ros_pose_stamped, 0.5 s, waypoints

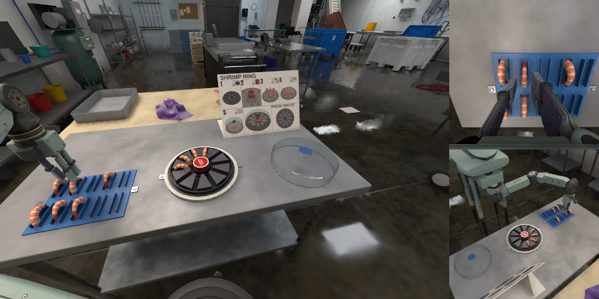R 692 406 926, 0 0 -100, -1 -100 0, 27. Base. Camera 240 -18 1313, 76 -17 -63, -21 -98 0
pose: {position: {x: 0.6923, y: 0.4063, z: 0.9262}, orientation: {x: 1.000, y: -0.003, z: 0.002, w: 0.002}}
gripper: {position: 0.0272}
base: {forward: 0.0000, left: 0.0000, turn_left: 0.000}

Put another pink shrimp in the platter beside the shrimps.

pose: {position: {x: 0.6919, y: 0.4044, z: 0.9036}, orientation: {x: 1.000, y: -0.003, z: 0.003, w: 0.000}}
gripper: {position: 0.0222}
